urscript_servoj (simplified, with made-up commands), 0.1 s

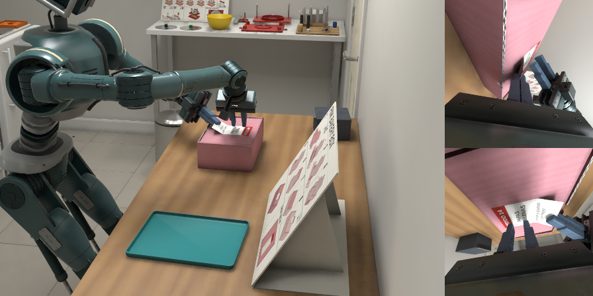R joints 96 22 -97 73 -61 61 -44, 552 5 106, 2 54 -84, -100 2 -1, 20. L joints 43 35 -58 127 -163 58 -32, 481 11 97, 74 -55 -39, 46 -2 89, 0. Torso joints 339. Base. Camera 762 -1705 723, -14 92 -38, 99 15 0
right: servoj([1.6817, 0.3878, -1.6997, 1.2822, -1.0629, 1.0732, -0.7757])
right: rq_move(208)
left: servoj([0.7566, 0.6184, -1.0181, 2.2155, -2.8448, 1.0102, -0.5502])
left: rq_move(255)
set_torso([0.339])
set_base([0.000, 0.000, 0.0000])

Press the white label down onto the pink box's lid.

right: servoj([1.6620, 0.3773, -1.7059, 1.2760, -1.0749, 1.0522, -0.7779])
left: servoj([0.7485, 0.6122, -1.0177, 2.2179, -2.8668, 1.0146, -0.5404])
set_base([0.000, 0.000, -0.0002])
